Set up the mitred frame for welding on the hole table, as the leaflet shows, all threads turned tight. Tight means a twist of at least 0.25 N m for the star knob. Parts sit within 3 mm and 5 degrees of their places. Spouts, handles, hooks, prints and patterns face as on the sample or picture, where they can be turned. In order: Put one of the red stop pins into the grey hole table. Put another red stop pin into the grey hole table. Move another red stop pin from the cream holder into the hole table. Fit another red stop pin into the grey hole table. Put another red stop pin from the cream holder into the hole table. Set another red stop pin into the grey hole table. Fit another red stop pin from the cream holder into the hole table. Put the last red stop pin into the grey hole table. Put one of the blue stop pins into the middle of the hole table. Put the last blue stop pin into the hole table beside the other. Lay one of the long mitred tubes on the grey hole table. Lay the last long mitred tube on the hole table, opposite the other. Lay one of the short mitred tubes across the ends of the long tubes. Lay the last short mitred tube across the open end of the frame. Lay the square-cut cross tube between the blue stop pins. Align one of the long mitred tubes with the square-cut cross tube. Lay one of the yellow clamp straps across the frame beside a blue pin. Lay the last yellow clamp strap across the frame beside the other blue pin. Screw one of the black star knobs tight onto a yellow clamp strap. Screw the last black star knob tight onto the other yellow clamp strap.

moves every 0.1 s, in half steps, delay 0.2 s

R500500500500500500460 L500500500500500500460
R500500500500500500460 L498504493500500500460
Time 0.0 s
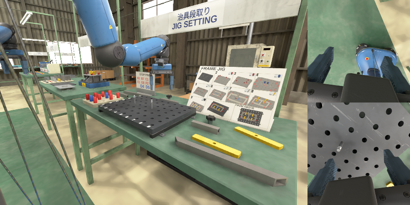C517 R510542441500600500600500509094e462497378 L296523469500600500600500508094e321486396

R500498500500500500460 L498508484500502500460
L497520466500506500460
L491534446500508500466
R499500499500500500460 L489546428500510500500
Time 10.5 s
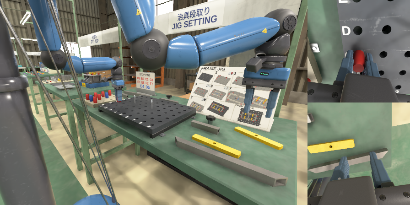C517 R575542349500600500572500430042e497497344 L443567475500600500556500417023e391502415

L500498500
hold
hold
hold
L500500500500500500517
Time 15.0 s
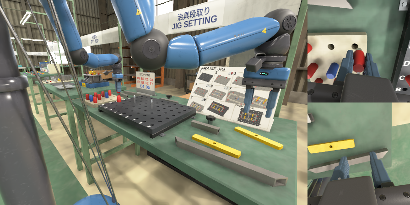C517 R575542349500600500572500430042e497497344 L435559515500600500556501417023e403497442

L588498423
L577506435
L558512453
L534518472
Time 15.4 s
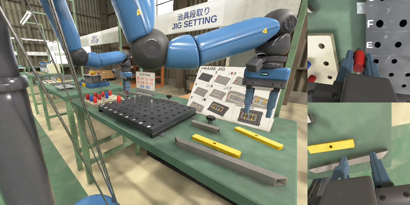C517 R575542349500600500572500430042e497497344 L454556499499600501556501417023e405499436

L515518487
hold
hold
hold
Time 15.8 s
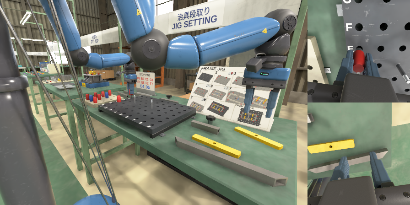C517 R575542349500600500572500430042e497497344 L460560494499600500556500417023e407499434

L500502497
L500506497
L499512499
L500514500
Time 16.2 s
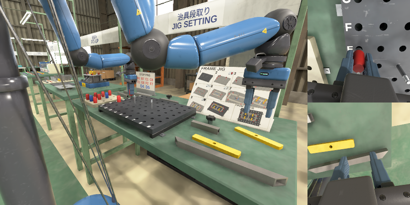C517 R575542349500600500572500430042e497497344 L460560493500600500556500417023e407499434

L500518500
L500520500
L500518500
L500514500
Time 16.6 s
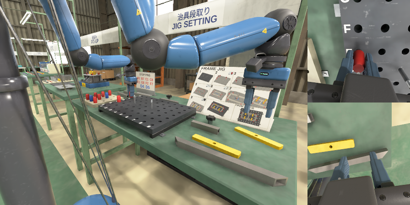C517 R575542349500600500572500430042e497497344 L460564493499600500556500417023e407499434

L499508499
hold
hold
L500502500500500500517
hold
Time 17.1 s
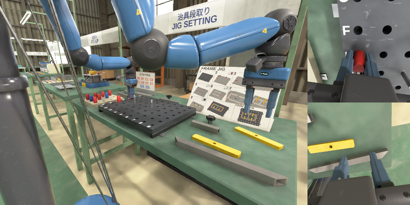C517 R575542349500600500572500430042e497497344 L460567493500600500556500417023e407499434

hold
hold
hold
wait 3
L499492499
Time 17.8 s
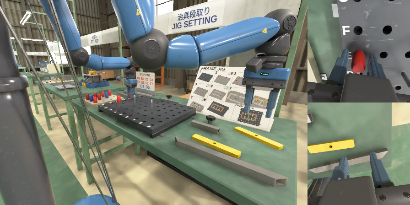C517 R575542349500600500572500430042e497497344 L460567493500600500556500417040e407499434

L499478499
L497464500
L490452499
L467452497
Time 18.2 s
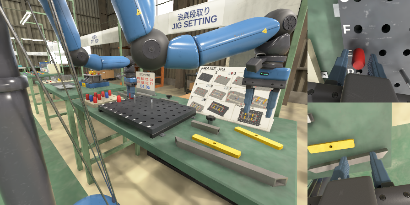C517 R575542349500600500572500430042e497497344 L460564493500600500556500417040e407499434

L433464492
L403478486
L386486484
L381494484500502500500
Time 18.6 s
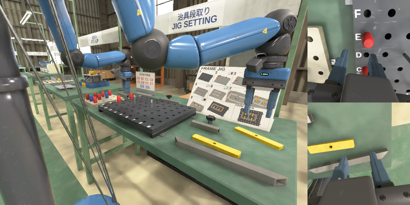C517 R576542349500600500572500430042e497497344 L450555492500600500556500417040e403500430

L381500484
L381506484
L383512484
L391524485
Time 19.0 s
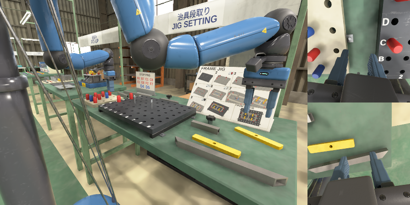C517 R575542349500600500572500430042e497497344 L424554489501600500556500417040e392502417

L409542489
L437554491
L470558497
L492552500
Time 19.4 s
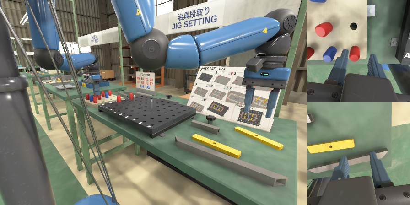C517 R575542349500600500572500430042e497497344 L403560486501600500556500417040e390501407

L499540501500500500500
L500524500
L500510500
hold
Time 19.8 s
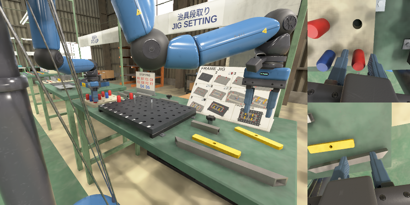C517 R575542349500600500572500430042e497497344 L401571485501600500555499417040e391501407

hold
L500498500500500500460
hold
L500500500
hold
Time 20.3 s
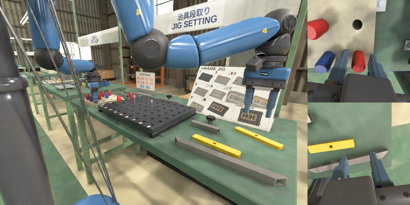C517 R575542349500600500572500430042e497497344 L401571485501600500555500417040e391501407

hold
hold
L500498500
L500486500
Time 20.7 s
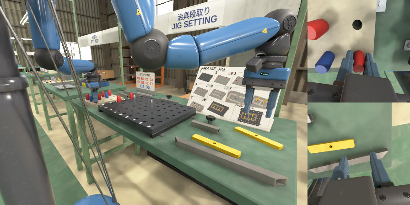C517 R575542349500600500572500430042e497497344 L401571485501600500555500417023e391501407

L500470500
L501448499
L508430500
L533418503
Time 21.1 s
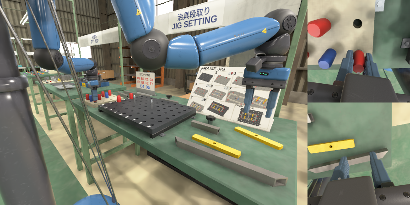C517 R575542349500600500572500430042e497497344 L401567485501600500555500417023e391501406

L561416508
L588436511
L608460513500500500500
L616480513
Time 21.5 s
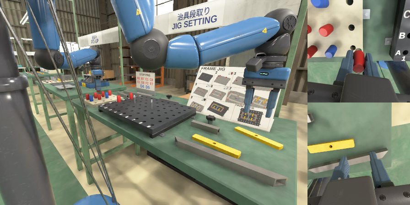C517 R575542349500600500572500430042e497497344 L410550486500600500556500417023e390501408

L621492514
L622498513
L621500512
L621500512
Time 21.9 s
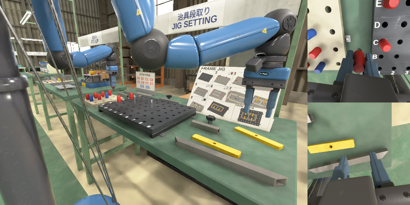C517 R575542349500600500572500430042e497497344 L435546489500600500556501417023e394502420

L621504514
L621516514
L612528512
L585542508
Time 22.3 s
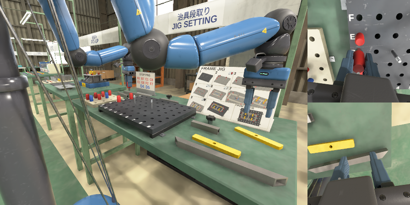C517 R575542349500600500572500430042e497497344 L461547492500600500556500417023e406499432

L557552507501498499500
L528546502
L510532501
L500516500
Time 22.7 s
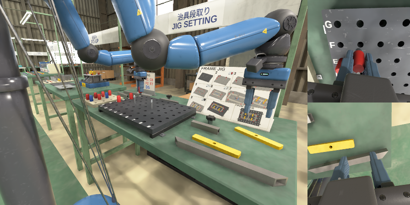C517 R576542349500600500572500430042e497497344 L478557494500600500556501417023e418495440

hold
L500500500
hold
hold
L500502500
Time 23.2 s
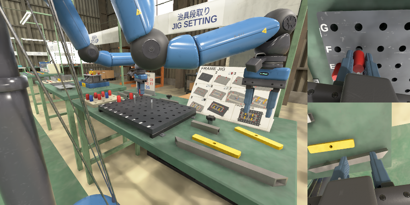C517 R575542349500600500572500430042e497497344 L478560494500600501556500417023e418495440

L501506499
L501510499
L500512500
L500516500
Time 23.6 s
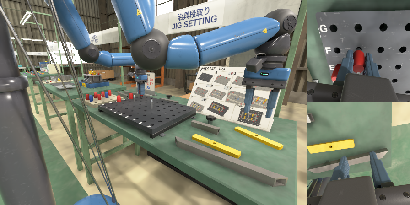C517 R575542349500600500572500430042e497497344 L478561494500600501556500417023e419494441

L500520500
L500518500
L500514500
L500508500
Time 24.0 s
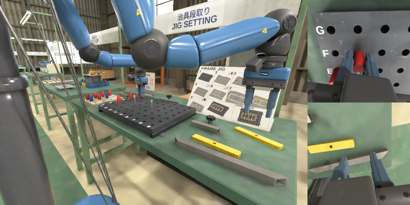C517 R575542349500600500572500430042e497497344 L478565494500600501556500417023e419494441

hold
hold
hold
L500500500
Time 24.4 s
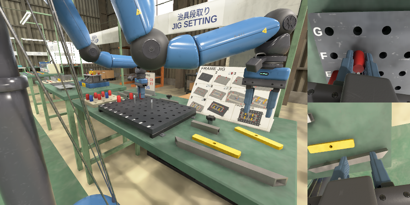C517 R575542349500600500572500430042e497497344 L478567494500600501556500417023e419494441

hold
hold
hold
L500498500
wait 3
L500498500500500500517
L500500500
hold
hold
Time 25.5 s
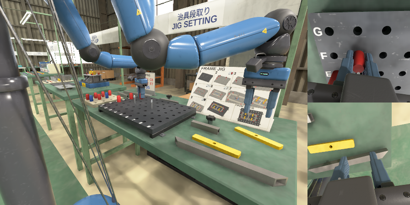C517 R575542349500600500572500430042e497497344 L478567494500600501556500417023e419494441

hold
hold
hold
L499492499
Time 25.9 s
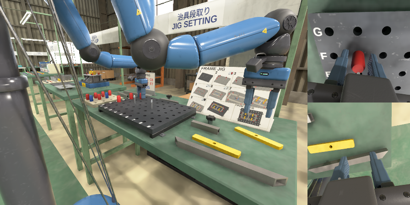C517 R575542349500600500572500430042e497497344 L478567494500600501556500417040e419494441

L499480499
L496468502
L493454504
L474454516
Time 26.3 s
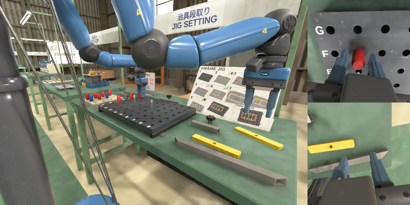C517 R575542349500600500572500430042e497497344 L478564494500600501556500417040e419494441

L447464536
L424478549
L410486558
L405492564
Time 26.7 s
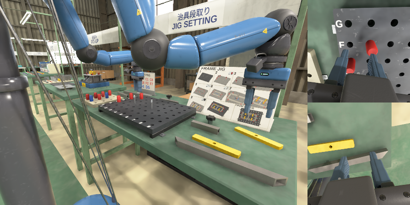C517 R575542349500600500572500430042e497497344 L470555499500600501556500417040e416495441

L402498564
L403500563
L406500563
L405500564
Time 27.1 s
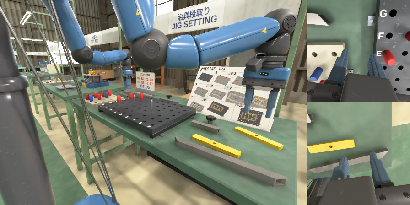C517 R575542349500600500572500430042e497497344 L449554513501600500556500417040e409496444

L402502564499500501500
L405506564
L406512563
L416526555
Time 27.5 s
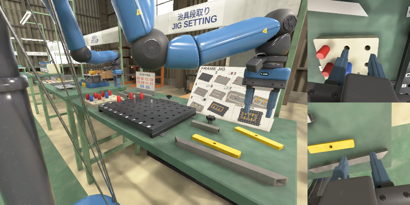C517 R575542349500600500572500430042e497497344 L428554527500600499556499417040e404495450

L434542545
L458552527
L485552510
L499546501
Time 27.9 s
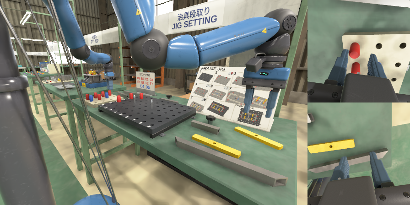C517 R575542349500600500572500430042e497497344 L411562538500600499556499417040e399491460

L501534499
L501518499
L500508500
L500502500
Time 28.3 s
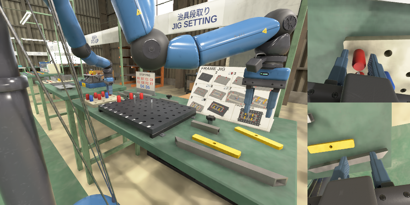C517 R575542349500600500572500430042e497497344 L410571539500600499556500417040e399489463

hold
L501498499500502500460
hold
L500500500500500500500
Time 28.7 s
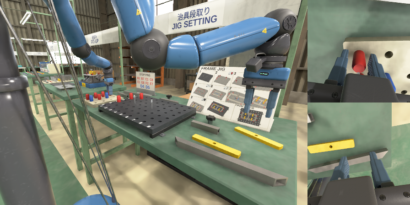C517 R575542349500600500572500430042e497497344 L410571539500600500556500417040e399489463

hold
hold
hold
hold
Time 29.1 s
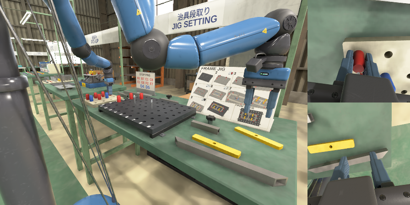C517 R575542349500600500572500430042e497497344 L410571539500600500556500417023e399489463

L500490500
L500478500
L501458499
L503436497
L516420485
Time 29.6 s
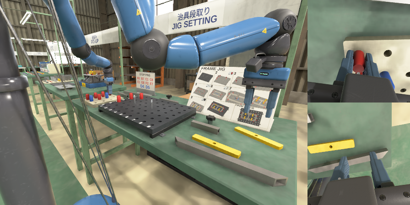C517 R575542349500600500572500430042e497497344 L410569539500600500556500417023e399489462

L537414469
L561428453
L580450438
L591474429
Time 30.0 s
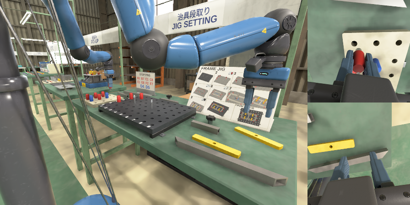C517 R575542349500600500572500430042e497497344 L414553535500600500556500417023e400492457

L594490426
L595498425
L595500425
L595500425
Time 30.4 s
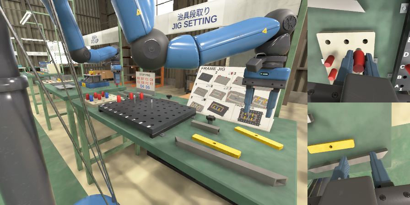C517 R575542349500600500572500430042e497497344 L433546521499600500556500417023e404496447

L595500425
L595500425
L595498427
L595498427
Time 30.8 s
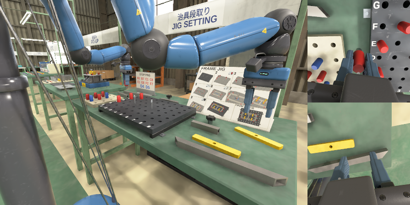C517 R575542349500600500572500430042e497497344 L454546505499600500556500417023e408497440

L597500426
L595500425
L594500426
L595498427
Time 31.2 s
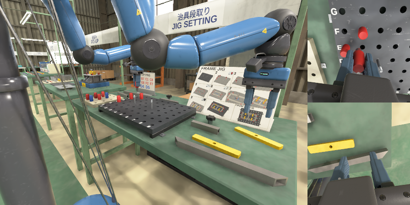C517 R575542349500600500572500430042e497497344 L474546488499600500556500417023e415497437

L597498426
L595500425
L594502426
L592510428
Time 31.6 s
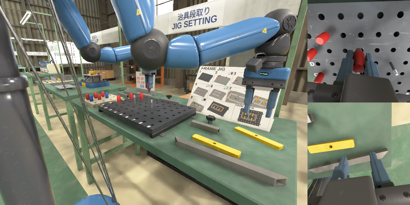C517 R575542349500600500572500430042e497497344 L495546472499600500556500417023e425494435

L591522429
L574536441
L551548460
L529548478
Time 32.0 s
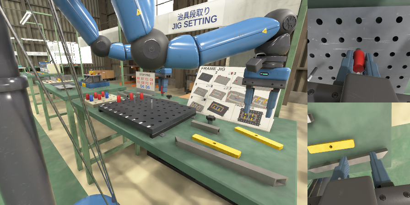C517 R575542349500600500572500430042e497497344 L515549456499600500556500417023e440487432

L511538491
L503522500
L499508501
hold
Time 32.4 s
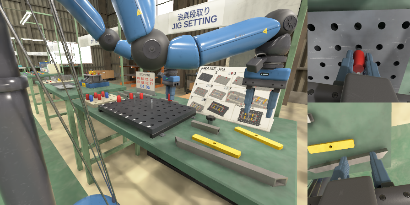C517 R576542349500600500572500430042e497497344 L523559450500600500556500417023e448481431

hold
hold
L500502500
L500506500
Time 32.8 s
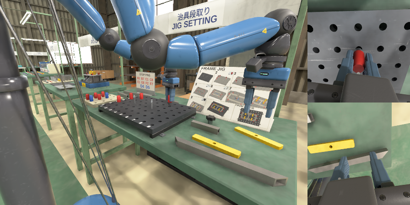C517 R575542349500600500572500430042e497497344 L523560450500600500556500417023e448481431

L500508500
L500512500
L499518499
L500520500
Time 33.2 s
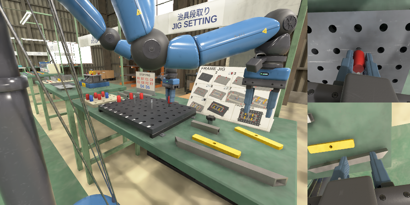C517 R575542349500600500572500430042e497497344 L523562450500600500556500417023e449480432

L500518500
L500514500
L500508500
hold
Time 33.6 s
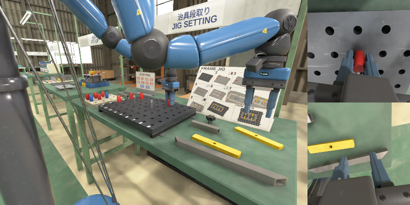C517 R575542349500600500572500430042e497497344 L523566450500600500556500417023e451479432

hold
hold
L499502501500500500517
hold
